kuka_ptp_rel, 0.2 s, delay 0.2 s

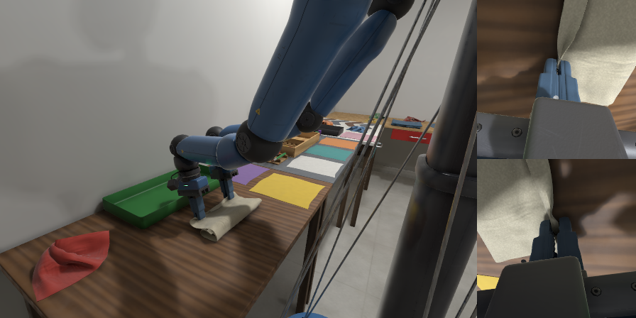R joints -18 22 58 5 -95 -72, 466 -66 29, -29 0 -96, 96 0 -29, 8. L joints -15 19 61 4 -97 -75, 464 99 28, -29 0 -96, -96 0 29, 3. Torso joints 777. Base. Camera -2 626 456, 50 -80 -32, -84 -54 4

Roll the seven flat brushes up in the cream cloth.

R: PTP_REL {A1 -0.36, A2 -2.67, A3 4.08, A4 -0.62, A5 1.76, A6 0.34}
R: GRIP(7.7)
L: PTP_REL {A1 -0.65, A2 -2.44, A3 3.60, A4 -1.03, A5 1.94, A6 0.69}
L: GRIP(4.7)
